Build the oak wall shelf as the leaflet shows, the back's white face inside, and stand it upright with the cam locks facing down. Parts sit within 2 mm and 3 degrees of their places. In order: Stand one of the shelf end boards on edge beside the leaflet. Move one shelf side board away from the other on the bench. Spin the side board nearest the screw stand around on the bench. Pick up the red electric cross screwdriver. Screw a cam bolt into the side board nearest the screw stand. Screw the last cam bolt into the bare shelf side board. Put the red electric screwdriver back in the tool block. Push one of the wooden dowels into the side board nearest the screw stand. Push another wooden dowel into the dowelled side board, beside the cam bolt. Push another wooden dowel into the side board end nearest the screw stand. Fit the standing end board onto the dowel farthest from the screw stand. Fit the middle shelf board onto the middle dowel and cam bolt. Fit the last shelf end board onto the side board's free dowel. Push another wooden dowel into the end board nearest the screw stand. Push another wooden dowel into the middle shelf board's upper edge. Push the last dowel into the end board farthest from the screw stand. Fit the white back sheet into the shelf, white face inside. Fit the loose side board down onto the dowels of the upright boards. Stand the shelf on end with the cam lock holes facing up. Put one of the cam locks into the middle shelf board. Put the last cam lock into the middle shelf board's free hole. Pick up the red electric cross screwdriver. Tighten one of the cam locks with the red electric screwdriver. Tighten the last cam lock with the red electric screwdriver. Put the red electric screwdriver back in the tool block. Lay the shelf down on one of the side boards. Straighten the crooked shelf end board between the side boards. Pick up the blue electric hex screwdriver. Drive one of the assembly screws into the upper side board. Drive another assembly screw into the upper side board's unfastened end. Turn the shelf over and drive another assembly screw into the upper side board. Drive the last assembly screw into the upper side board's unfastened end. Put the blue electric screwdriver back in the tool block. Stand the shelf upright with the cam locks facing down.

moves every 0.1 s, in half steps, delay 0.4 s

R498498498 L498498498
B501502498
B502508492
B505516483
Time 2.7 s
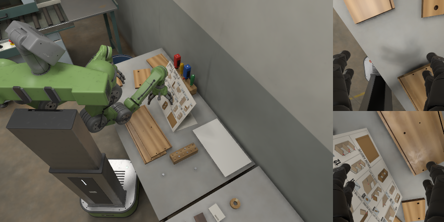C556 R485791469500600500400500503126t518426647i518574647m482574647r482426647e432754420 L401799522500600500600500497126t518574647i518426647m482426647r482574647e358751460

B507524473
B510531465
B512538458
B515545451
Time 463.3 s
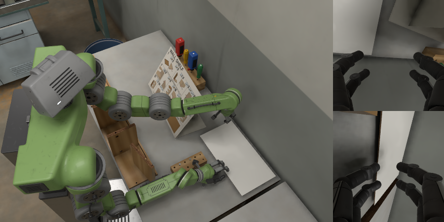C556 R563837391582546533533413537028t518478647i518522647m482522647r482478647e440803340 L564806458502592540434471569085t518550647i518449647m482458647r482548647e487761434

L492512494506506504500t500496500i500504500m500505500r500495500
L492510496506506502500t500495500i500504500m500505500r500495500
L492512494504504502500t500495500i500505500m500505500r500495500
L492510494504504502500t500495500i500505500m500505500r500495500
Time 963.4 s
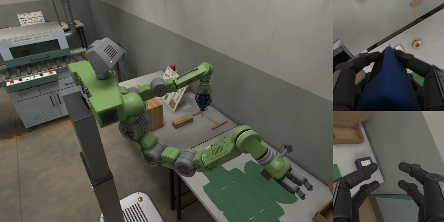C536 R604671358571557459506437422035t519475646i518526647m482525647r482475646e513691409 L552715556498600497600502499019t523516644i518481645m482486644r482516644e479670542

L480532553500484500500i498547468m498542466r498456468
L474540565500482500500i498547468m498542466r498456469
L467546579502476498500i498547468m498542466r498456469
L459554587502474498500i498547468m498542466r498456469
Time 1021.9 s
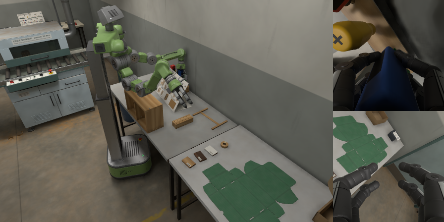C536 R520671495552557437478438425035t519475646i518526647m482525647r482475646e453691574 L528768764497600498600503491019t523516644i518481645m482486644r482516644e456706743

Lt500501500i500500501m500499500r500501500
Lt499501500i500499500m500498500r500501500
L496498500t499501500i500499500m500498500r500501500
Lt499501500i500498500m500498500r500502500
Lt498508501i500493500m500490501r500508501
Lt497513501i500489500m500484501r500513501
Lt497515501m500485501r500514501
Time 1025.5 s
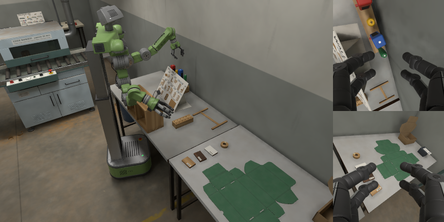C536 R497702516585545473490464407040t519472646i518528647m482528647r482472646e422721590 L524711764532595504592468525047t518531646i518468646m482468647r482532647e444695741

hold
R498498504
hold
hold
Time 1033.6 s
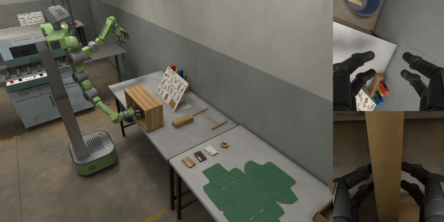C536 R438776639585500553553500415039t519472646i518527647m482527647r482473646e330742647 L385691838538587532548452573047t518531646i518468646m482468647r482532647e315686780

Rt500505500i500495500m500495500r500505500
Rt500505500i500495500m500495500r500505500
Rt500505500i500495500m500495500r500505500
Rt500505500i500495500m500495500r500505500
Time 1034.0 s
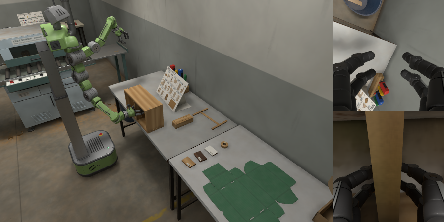C536 R438776639585500553553500415027t519479646i518521647m482521647r482479646e330742647 L385691838538587532548452573047t518531646i518468646m482468647r482532647e315686780

Rt499500500i500497500m500499500r500505500
Rt500507497i500488495m500489495r500511496
Rt500522488i500468481m500468481r500531482
Rt500534478i500453464m500454465r500546465
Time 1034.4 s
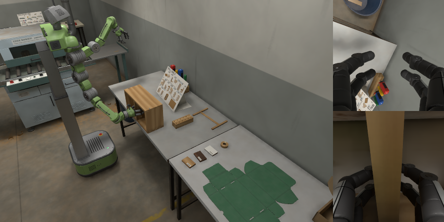C536 R438776639585500553553500415015t519485646i518516647m482516647r482485647e330742647 L385691838538587532548452573047t518531646i518468646m482468647r482532647e315686780

Rt500536475i500451459m500451460r500548460
Ri500452461
Rt500535476m500452461r500547461
Rm500452462
hold
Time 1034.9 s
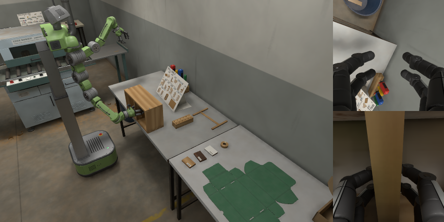C536 R439776639585500553553500415009t519488645i518513646m482513645r482488646e330742647 L385691838538587532548452573047t518531646i518468646m482468647r482532647e315686780

hold
R498484498
R498468498
R498454498502500500500
R500440496504500498500
R500438498508500500500
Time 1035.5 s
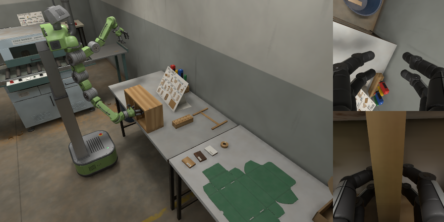C536 R438776639585500553553500415009t518488645i518513646m482513645r482488645e330742647 L385691838538587532548452573047t518531646i518468646m482468647r482532647e315686780

R498436502512500504500
R498434504520500509500
R502432502526502513500
R502436502530502515500
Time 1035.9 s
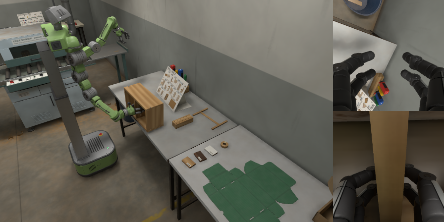C536 R439770639585501553553503415009t518488645i518513646m482513645r482488645e327742648 L386691838538587532548452573047t518531646i518468646m482468647r482532647e315686780

R502436502530500515500
R502438502530500515500
R502440502530500513500
R500444504530500513500
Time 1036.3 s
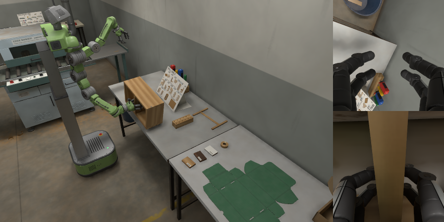C536 R439760640585501552551521417009t518488645i518513646m482513645r482488645e325740650 L385691838538587532548452573047t518531646i518468646m482468647r482532647e315686780

R500448504530500515500
R500454504530500515500
R500458504532500515500
R500462504532500515500
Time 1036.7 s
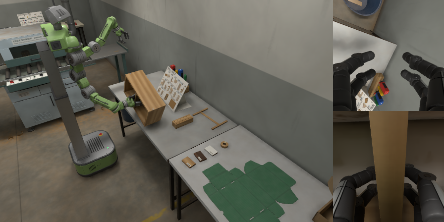C536 R441750640585501553547545424009t518489645i518513646m482513645r482489645e324739651 L385691838538587532548452573047t518531646i518468646m482468647r482532647e315686780

R500468504530500515500
R500472504530500515500
R500474504530500515500
R500478504530500515500
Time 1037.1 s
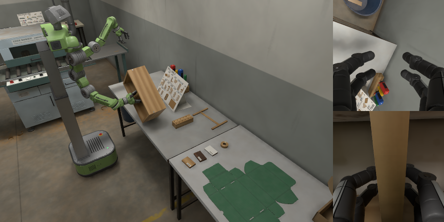C536 R442743641585501553539566436009t518489645i518514646m482514646r482489645e324737651 L385691838538587532548452573047t518531646i518468646m482468647r482532647e315686780

R500484504529500517500
R500488504529502517500
R500494504530502515500i500449460m500449460r500544463
R498498504530500515500
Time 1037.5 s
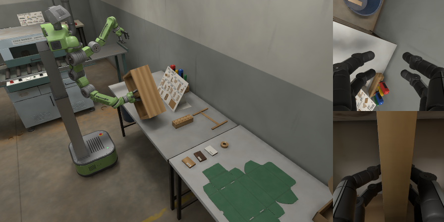C536 R443741641585501553529583453009t518490644i518515646m482515646r482490645e325736651 L385691838538587532548452573047t518531646i518468646m482468647r482532647e315686780

R498502504532500515500
R500508504532500515500
R500514504528500515500
R498512502524500513500
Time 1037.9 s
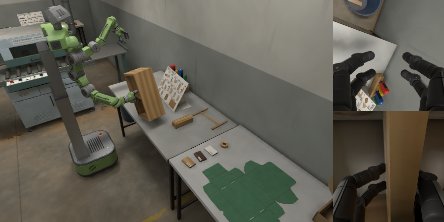C536 R444742642585501552516595472009t518491644i518516646m482516646r482491644e325735651 L385691838538587532548452573047t518531646i518468646m482468647r482532647e315686780

R498506502520500509500t500530479i500447458m500448459r500542464
R496496502
R494488502504500500500
hold
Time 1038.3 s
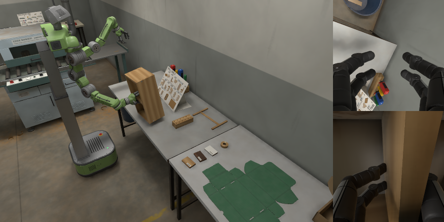C536 R445747643585501552503600493009t518493643i518517647m482517647r482492644e326735650 L385691838538587532548452573047t518531646i518468646m482468647r482532647e315686780

hold
hold
hold
hold
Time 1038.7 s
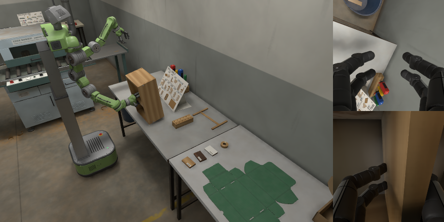C536 R445749643585501553499600500008t518493643i518517647m482517647r482493644e327735650 L385691838538587532548452573047t518531646i518468646m482468647r482532647e315686780

R494484502
R494482504
hold
hold
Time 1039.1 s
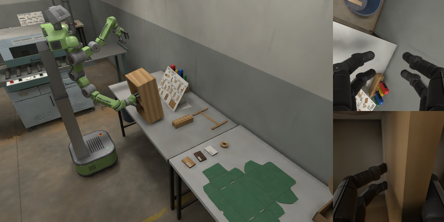C536 R445749643585501553499600500008t518493643i518517647m482517647r482493644e326735650 L385691838538587532548452573047t518531646i518468646m482468647r482532647e315686780

hold
R496488500498500500500
R496492500496500504500
R494492500496500504500
R494492502496500506500
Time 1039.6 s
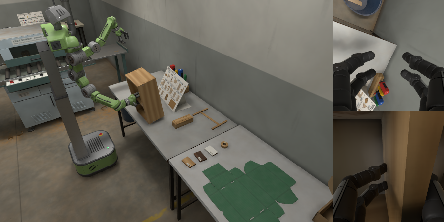C536 R445748643585501553499600500008t518493643i518517647m482517647r482493644e326735650 L385691838538587532548452573047t518531646i518468646m482468647r482532647e315686780

R496492502496500506500
R496492502496500506500
R494492502496502506500
R494492500496502504500
